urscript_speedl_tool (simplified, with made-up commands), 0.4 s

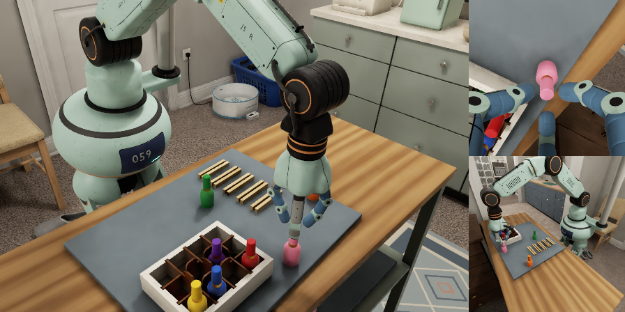R 114 476 509, 0 100 -1, 73 0 -69, 28, tips 0 -22 146, 19 11 146, -19 11 146. Base. Camera 586, 1 55 83, 100 -1 0

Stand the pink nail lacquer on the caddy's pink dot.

speedl(in_tool([0.015, -0.010, -0.001, 0.00, 0.00, 0.00]), a=5)
rq_move(205)
set_thumb([0.000, 0.000, 0.000])
set_index([0.000, 0.000, 0.000])
set_middle([0.000, 0.000, 0.000])
set_base([0.000, 0.000, 0.000])
